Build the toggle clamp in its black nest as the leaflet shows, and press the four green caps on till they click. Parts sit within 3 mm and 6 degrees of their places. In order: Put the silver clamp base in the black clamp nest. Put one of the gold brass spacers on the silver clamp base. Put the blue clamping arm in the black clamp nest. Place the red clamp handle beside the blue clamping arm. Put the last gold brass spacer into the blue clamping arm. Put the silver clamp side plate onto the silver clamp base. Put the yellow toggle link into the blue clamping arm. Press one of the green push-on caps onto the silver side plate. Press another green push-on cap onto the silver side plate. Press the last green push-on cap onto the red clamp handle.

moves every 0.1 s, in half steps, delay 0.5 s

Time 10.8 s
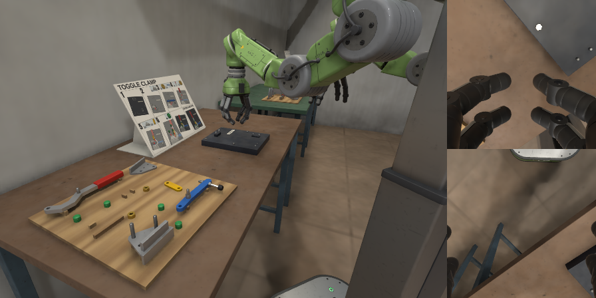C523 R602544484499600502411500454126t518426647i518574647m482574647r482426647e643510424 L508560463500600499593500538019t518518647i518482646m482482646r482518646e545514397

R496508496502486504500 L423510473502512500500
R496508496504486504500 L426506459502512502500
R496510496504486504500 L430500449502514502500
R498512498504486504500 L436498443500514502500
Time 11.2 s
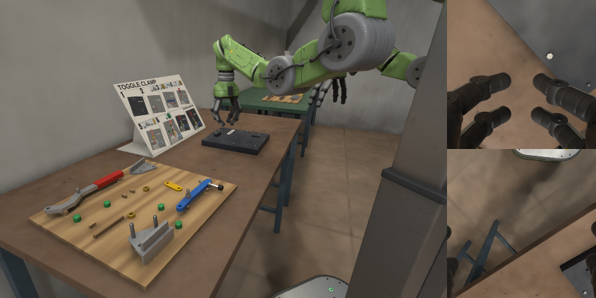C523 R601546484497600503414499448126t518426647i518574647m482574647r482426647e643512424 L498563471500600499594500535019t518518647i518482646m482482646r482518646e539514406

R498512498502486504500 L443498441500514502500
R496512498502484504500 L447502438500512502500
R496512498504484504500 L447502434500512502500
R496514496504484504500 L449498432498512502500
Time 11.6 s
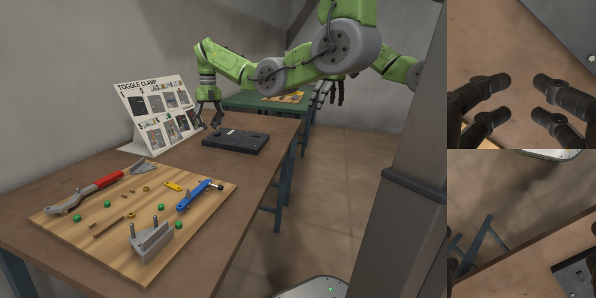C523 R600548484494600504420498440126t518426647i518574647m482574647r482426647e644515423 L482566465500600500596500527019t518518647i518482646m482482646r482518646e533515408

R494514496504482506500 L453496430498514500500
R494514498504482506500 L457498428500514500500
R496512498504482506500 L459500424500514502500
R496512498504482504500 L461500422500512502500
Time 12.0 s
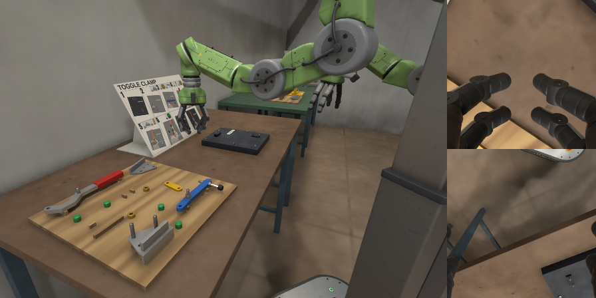C523 R599551484490599505427496431126t518426647i518574647m482574647r482426647e644518422 L470566453500600501599500517019t518518647i518482646m482482646r482518646e529516405

R496514498504482504500 L465498422500512500500
R496514498504482506500 L467498422498512500500
R496512498504482506500 L469500423498514502500
R496510500504482506500 L474498421498514502500
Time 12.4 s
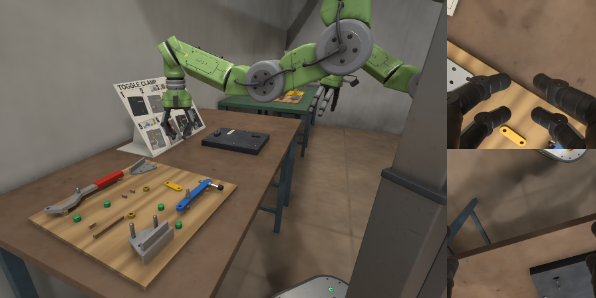C523 R597554484486599506437496423126t518426647i518574647m482574647r482426647e645521420 L459566438500600501600500507019t518518647i518482646m482482646r482518646e526517401

R498512498504482504500 L478496421500512502500
R500514496504484504500 L482496419500512500500
R498512496504484506500 L486496417500512500500
R498512496502484506500 L490496415498514500500
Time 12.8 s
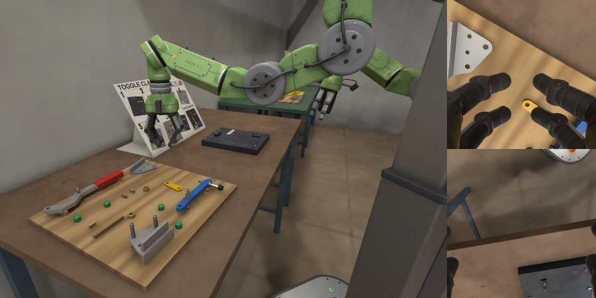C523 R595557484481598506449496414126t518426647i518574647m482574647r482426647e646523419 L451566420500600501600500496019t518518647i518482646m482482646r482518646e523518396

R498512498504482504500 L496496416498514502500
R498514500504484504500 L500498416498512502500
R496512500504484504500 L506500416500512500500
R498512498504484504500 L510500414500514500500
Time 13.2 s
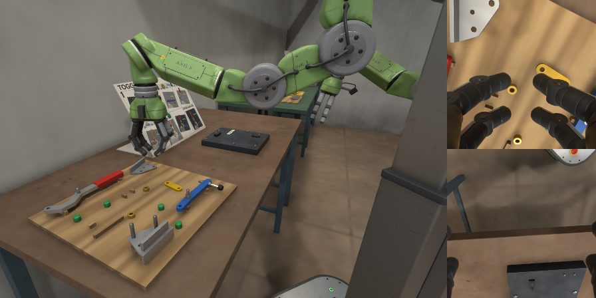C523 R594559484478597506459496409126t518426647i518574647m482574647r482426647e646524418 L446566405500600501599500488019t518518647i518482646m482482646r482518646e521518392

R498512498502486504500 L516498417498514500500
R498510498502486504500 L520496419498512500500
R498510498502486504500 L522496421498512500500
R498510498504488504500 L522500421500512500500
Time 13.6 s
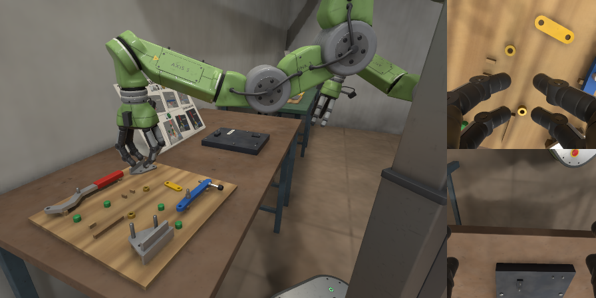C523 R593562483474596505471497404126t518426647i518574647m482574647r482426647e647525417 L445566388499600501598501479019t518518647i518482646m482482646r482518646e521519387

R500510500504488504500 L526502421500514500500
R500508498502488504500 L529502423498512500500
R500508498502490504500 L533504433498512500500
R498508498502492504500 L533506441498510500500
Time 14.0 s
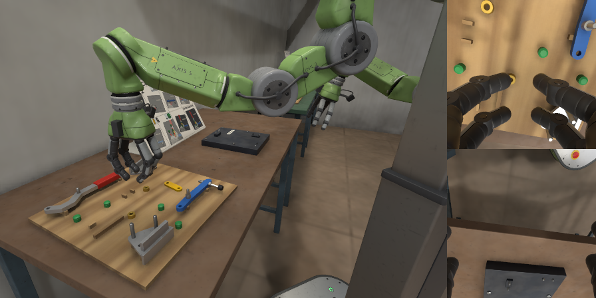C523 R592565483471596504482498402126t518426647i518574647m482574647r482426647e647526416 L448565370500600501595501469019t518518647i518482646m482482646r482518646e523520382

R500506500502492502500 L530506449498508500500
R500506502502494502500 L526504459498508500500
R500504502500494502500 L524504467500506500500
R500504500 L519506475500506500500
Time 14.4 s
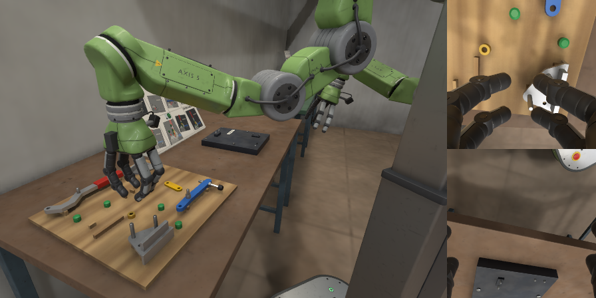C523 R591567483467595503491500400126t518426647i518574647m482574647r482426647e647527415 L454566353500600501591501460019t518518647i518482646m482482646r482518646e525522377

R500502500500496500500 L515506483
L510506490
hold
hold
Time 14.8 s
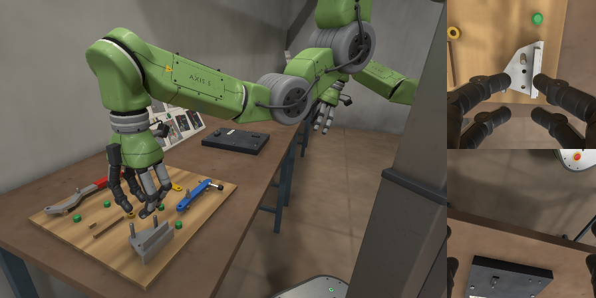C523 R590568483466594502496501400126t518426647i518574647m482574647r482426647e647527415 L459567344499600501589501455019t518518647i518482646m482482646r482518646e527523375

L502498500
hold
hold
hold
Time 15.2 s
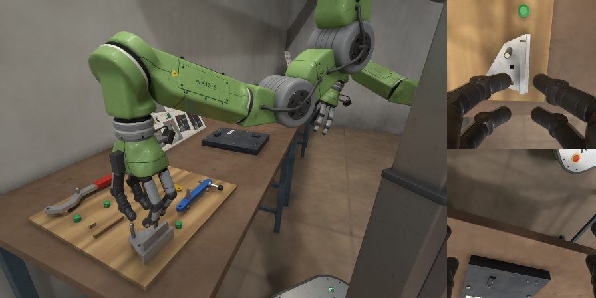C523 R590569483466594501498501400126t518426647i518574647m482574647r482426647e647527415 L461569341500600501588501453019t518518647i518482646m482482646r482518646e529524374

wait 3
L504500500
L504504500
L502510500
L502514500
L502520500
L502524500
L502528500
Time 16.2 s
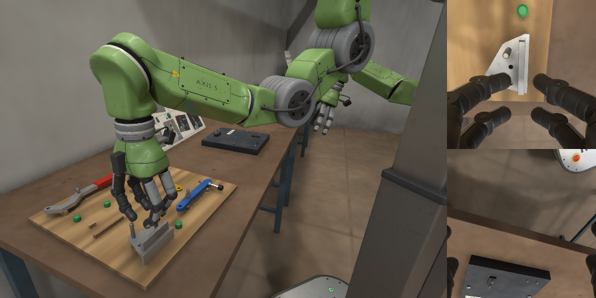C523 R590568483466594501498501400126t518426647i518574647m482574647r482426647e647527415 L462569341500600501588501453019t518518647i518482646m482482646r482518646e529524374

L500528500498500502500
L500528500
L502526500
L502522498500500500500
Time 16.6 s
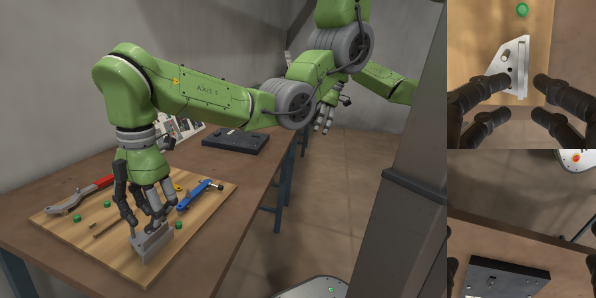C523 R590568483466594501498501400126t518426647i518574647m482574647r482426647e647527415 L462573341500600501588501453019t518518647i518482646m482482646r482518646e529525375

L502516498
L502510500
L502506502
hold
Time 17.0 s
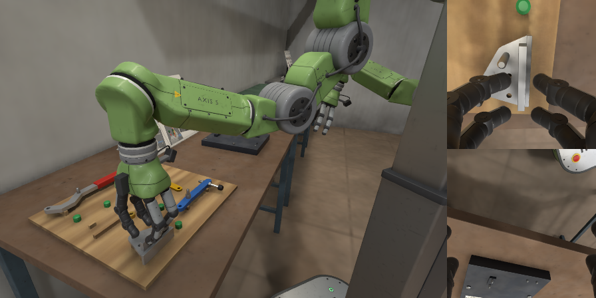C523 R590568483466594501498501400126t518426647i518574647m482574647r482426647e647527415 L461579341499600500588501453019t518518647i518482646m482482646r482518646e530527375

R504500500
hold
hold
L500502498t500497500i500502500m500502500r500498500
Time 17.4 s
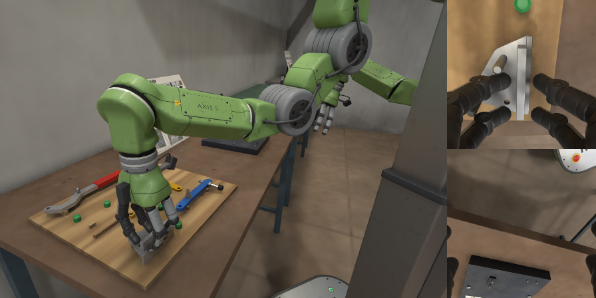C523 R590568483466594501498501400126t518426647i518574647m482574647r482426647e647527415 L461583341500600500588501453019t518518647i518482646m482482646r482518646e530528375

L500504496t500495500i500504500m500504500r500496500
Lt500495500
L502500498t500495500i500504500m500504500r500496500
L502500500t500495500i500504500m500504500r500496500
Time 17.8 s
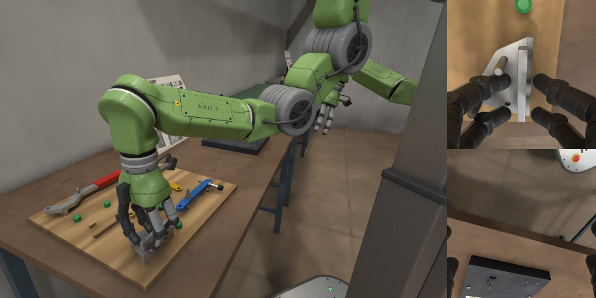C523 R590569483466594501498501400126t518426647i518574647m482574647r482426647e647527415 L461583341499600500588501453019t518518647i518482646m482482646r482518646e530529375

Lt500495500i500504500m500504500r500496500
Lt500499500i500504501m500504501r500496501
Lt500501499i500501500m500504500r500496500
Li500499500m500499500r500495500
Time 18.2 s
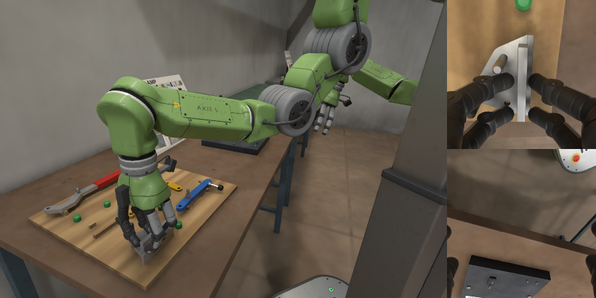C523 R590569483466594501498501400126t518426647i518574647m482574647r482426647e647527415 L461584340499600500588501453010t518512647i518486646m482486646r482514646e530529375

L502496500t500493498i500508497m500507497r500493497
L502494500t500484494i500521490m500520490r500480490
L502488500t500477488i500532482m500532481r500470481
L502482500t500477487i500533480m500533480r500469480
